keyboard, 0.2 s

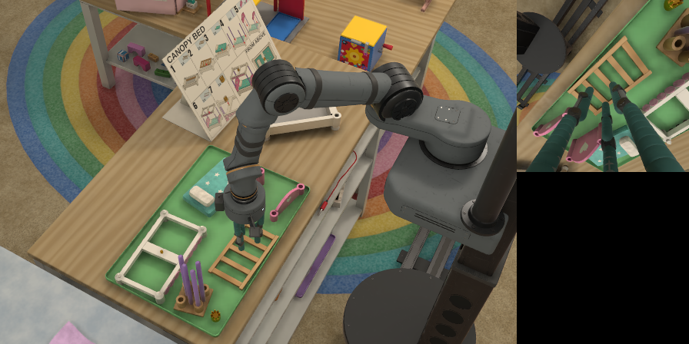R -39 1427 913, 1 100 1, -52 1 -85, 38. Base. Camera 1496, -1 78 62, 100 1 0

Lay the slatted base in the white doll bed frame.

> f2 s4
